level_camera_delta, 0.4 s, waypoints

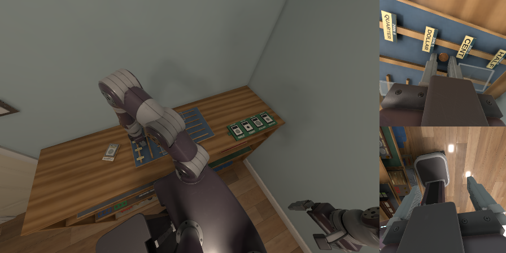R 402 541 -32, 0 100 0, 52 0 -85, 94. L -290 709 355, 0 100 0, -51 1 86, 24. Base. Head 59 56. Camera 734, 0 83 55, 100 0 0

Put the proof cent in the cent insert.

R500500500 L500501500501501501493 B500500500 E499500
